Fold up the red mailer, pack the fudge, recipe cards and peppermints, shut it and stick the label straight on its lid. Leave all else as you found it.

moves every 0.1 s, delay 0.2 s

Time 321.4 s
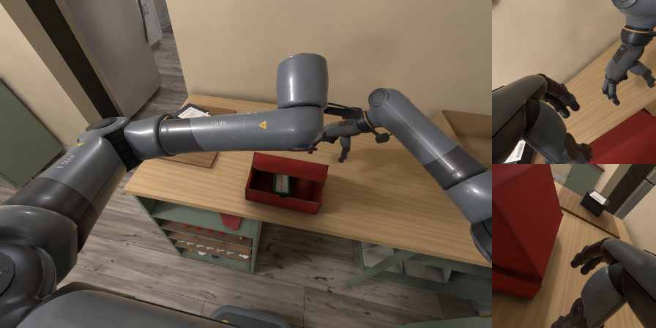C549 R565628369496600493408499540083t517497623i528596625m506597624r487540567e601577278 L533586349501600507476507403051t517487623i527419625m506420624r487460567e439570321 E512550

R458519506e480506511
R467514504e486503508
R485506501
R498501500500500500500
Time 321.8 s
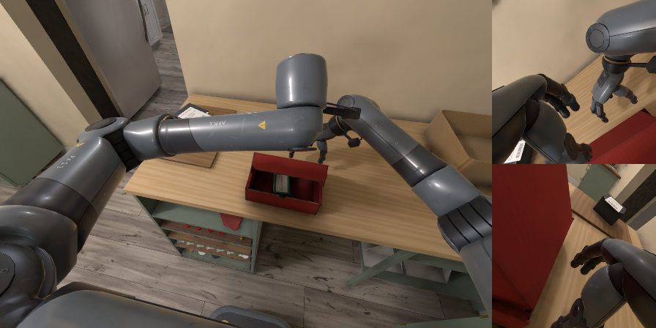C549 R548637372498600495406500535083t517497623i528596625m506597624r487540567e592580283 L533587349501600507476507403051t517487623i527419625m506420624r487460567e439570321 E512550

hold
hold
hold
R499500500
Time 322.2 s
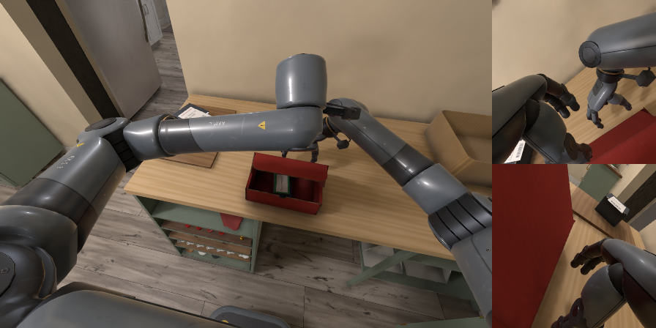C549 R547637372498600495406500534083t517497623i528596625m506597624r487540567e592580283 L532587349501600507475507403051t517487623i527419625m506420624r487460567e438570321 E512550

L500500500
L500500500
hold
hold
